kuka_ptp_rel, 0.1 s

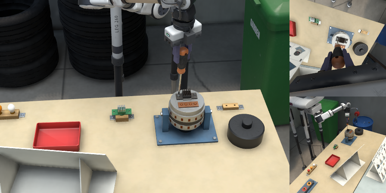R joints 53 116 -68 103 121 -103 32, 664 51 325, 1 1 -100, -46 89 0, 31. Torso joints 656. Base. Camera 1876 -158 1261, -74 5 -67, 8 100 0

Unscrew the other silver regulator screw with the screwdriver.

PTP_REL {A1 0.20, A2 -0.18, A3 0.07, A4 -0.09, A5 0.14, A6 -0.08, A7 12.44}
GRIP(21.7)
